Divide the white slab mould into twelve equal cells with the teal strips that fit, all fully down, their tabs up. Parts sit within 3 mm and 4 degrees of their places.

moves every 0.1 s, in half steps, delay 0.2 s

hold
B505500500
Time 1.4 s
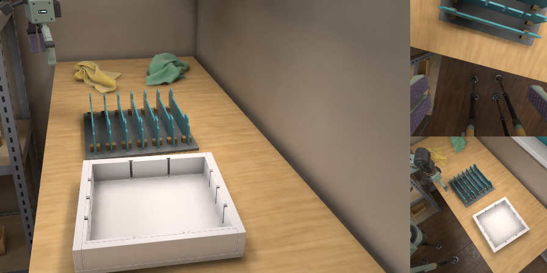C527 R405576501500600500552500415120e327557516

B514500500
B523500500
B522500500
hold
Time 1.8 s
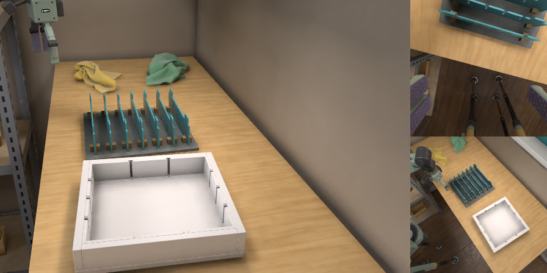C527 R409576503500600500552500415120e331557519

hold
hold
hold
hold
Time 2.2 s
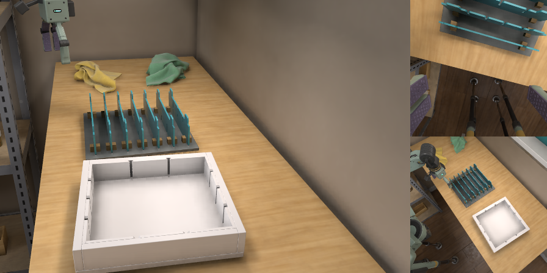C527 R412575505500600500552500415120e334557520

hold
R508504502500490500460
R519510505500480500460
R529516508500470500460
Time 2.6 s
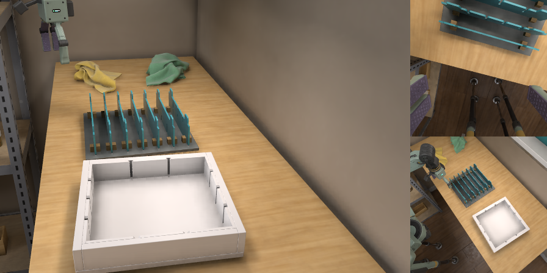C527 R412576505500600500554500416120e334557520

R533520509500464500460
R537522510500460500460
R539520510500460500460
R537520510501462498460e517480492
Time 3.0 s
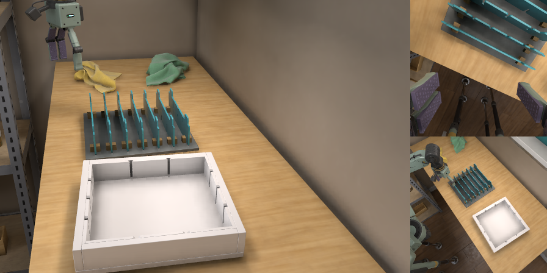C527 R419580507500600500573500432091e337555520

R537520510501462498460
R535520509501460498460
R537520510502460499461
R537520510502462501500e531508508
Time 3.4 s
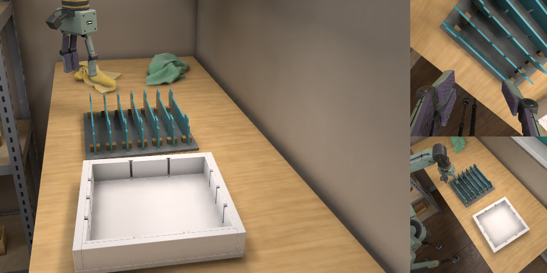C527 R427584509500600500589500455054e342551518

R539520508500460500500e536516513
R537522510500460500500
R537522510501460498500
R537520510501460498500e533516509
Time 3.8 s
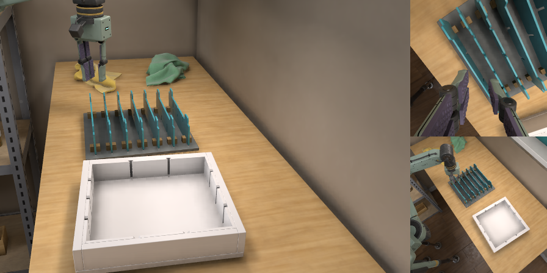C527 R435589510499600500598501482024e348552520

R537520510501460498500e536524512
R537522510500462500500
R537520510500462500500
R528514505501470498500
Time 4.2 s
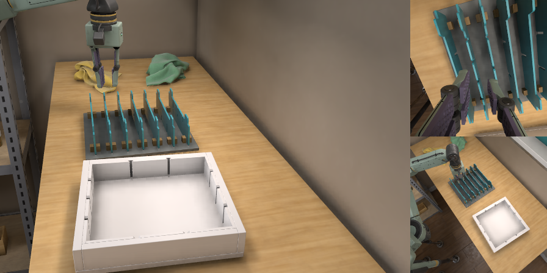C527 R442593512500600500599500511024e356555521

R517510505502480499500
R510504503
R504502501500498500500
hold
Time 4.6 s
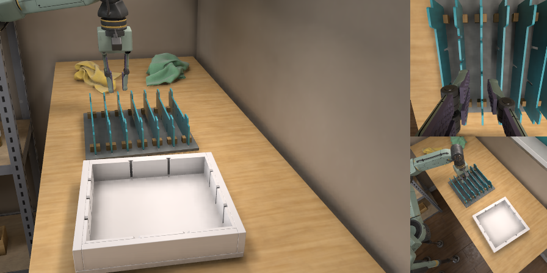C527 R447595513500600500596500527024e359554520

hold
R502528507500498500500
R503558513e495522511
R501578511500498500500e492530514
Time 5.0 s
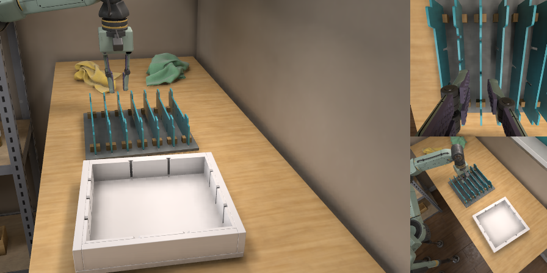C527 R447597514500600500596500527024e359556521

R501578504e492532514
R501564498e495528513
R500546500e496520509
R500528500e497512505
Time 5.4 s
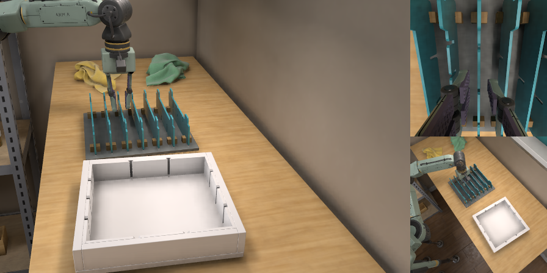C527 R447613515500600500596500528024e358562524

R500518500
R500508500
hold
hold
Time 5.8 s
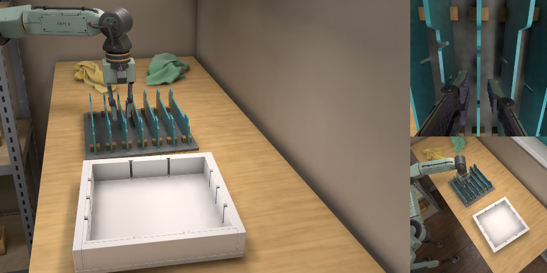C527 R447617515500600500596500528024e358564525

R500500500500500500476
hold
hold
hold
hold
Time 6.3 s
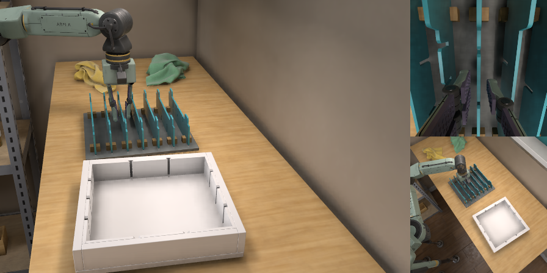C527 R447617515500600500596500528016e358564525

hold
hold
hold
hold
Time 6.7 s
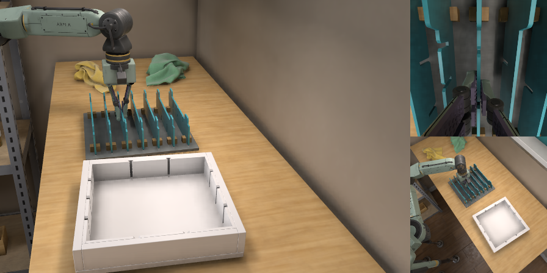C527 R447617515500600500596500528003e358564525

hold
R500472500
R501440498
R501406498e506460483
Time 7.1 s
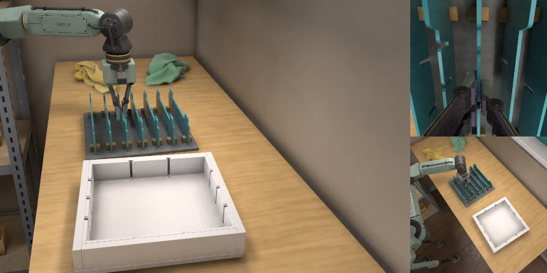C527 R447616515500600500596500528003e358563524

R504394493e512450476
R517406465e529456477
R532430434500502500500e553484487
R545460408500504500500e565496488
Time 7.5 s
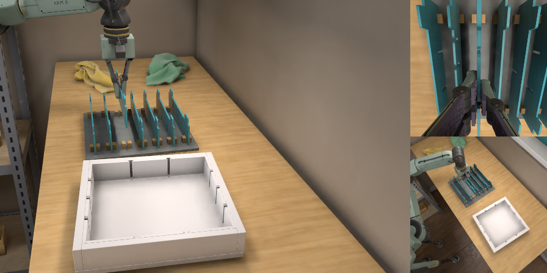C527 R448596512500600500596500528003e361555520

R551486400e569494483
R553502394500504500500e570488477
R553506392e573492476
R551508393500504500500e580514480
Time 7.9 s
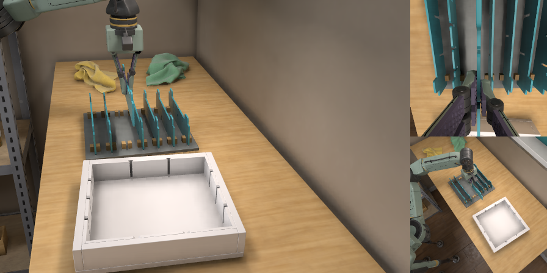C527 R458591492500600500597500526003e374553517

R551508393e585518475
R552508396498502499500e579506465
R552506396499504498500e576496454
R553508394e576494447
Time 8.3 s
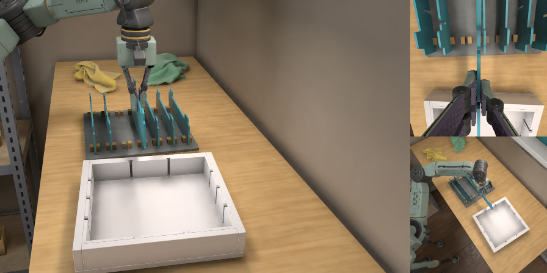C527 R469592470499600500597501524003e392554510

R551508391500504500500e575496441
R551506393e575496435
R552506396499504498500e569500433
R553508394e569502427
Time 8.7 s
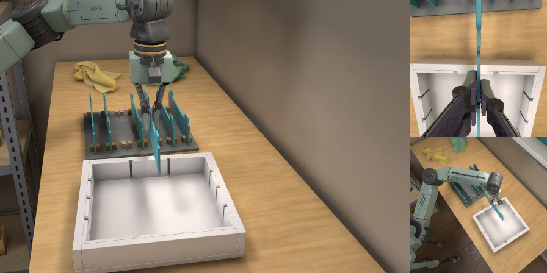C527 R479594448499600501598501521003e407553498

R549508399501502498500e563506426
R540506419501502498500e550506437
R526504447e530504458
R512502476
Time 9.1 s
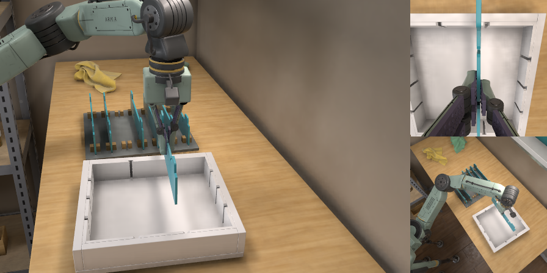C527 R489595427499600501598501519003e420554482

R504500493
hold
hold
R506500502498500501500
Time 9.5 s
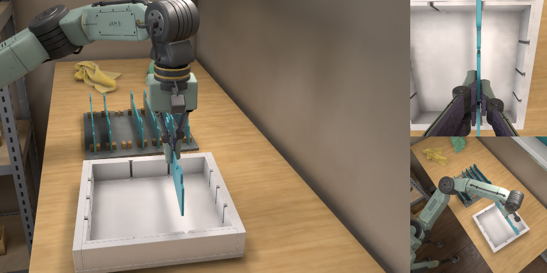C527 R490596424500600500598500519003e422554480

R512502503494498500500
R510514503
R503526503497500497500
R500532500
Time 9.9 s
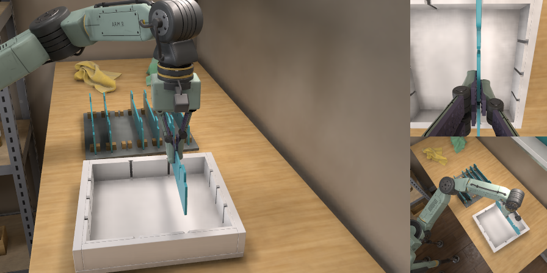C527 R492597424500600497598501520003e423556480

R500532500498500499500
R500526500
R499520502
R499514504
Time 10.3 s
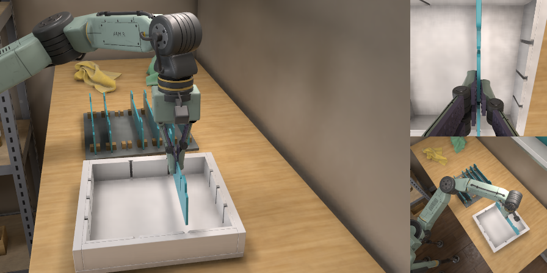C527 R492603424501600497598500520003e423559483

R498508506
R499508504502500501500
R499512502504500501500e502494494
R501522498506500502500
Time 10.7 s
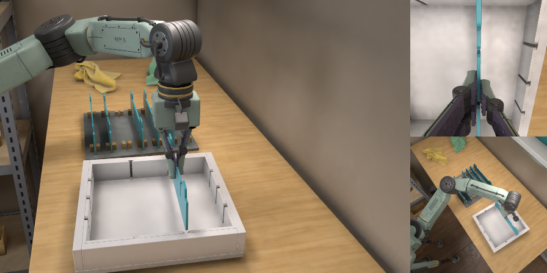C527 R492605425501600497598500520003e423560484

R501532496
R501538496502500501500
R501536498
R500526500
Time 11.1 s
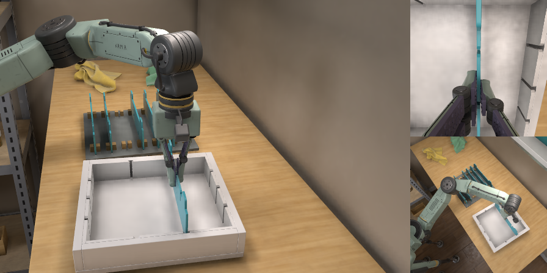C527 R492612425500600500598500520003e424561483

R499520502
hold
hold
hold
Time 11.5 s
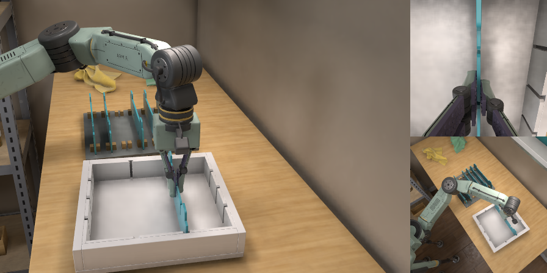C527 R492616425500600500598500520003e424563484

R500502500500500500518
hold
hold
hold
hold
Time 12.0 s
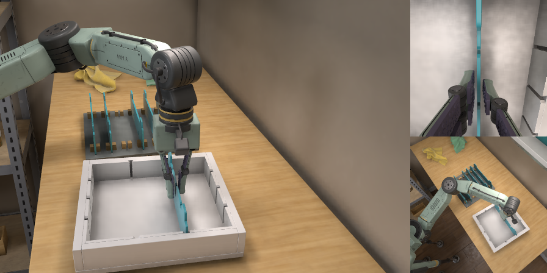C527 R492616425500600500598500520019e424564484

hold
R500484500
R500458500
R499430504e493466486
R498408516e487456486
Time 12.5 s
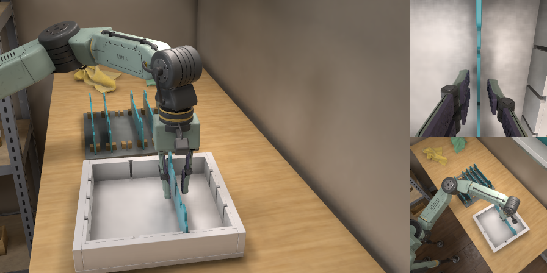C527 R492614425500600500598500520024e424562483

R497414543500498500500e479462503
R494440577e470478527
R494470604500498500500e463490546
R492492616502496501500e459500553
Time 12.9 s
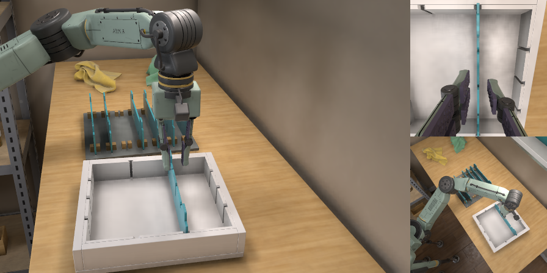C527 R491597430500600500598500521024e420555484

R491504611e462506552
R491510613e460510551
R493510614500498500500e461512548
R493510614500496500500e464512542
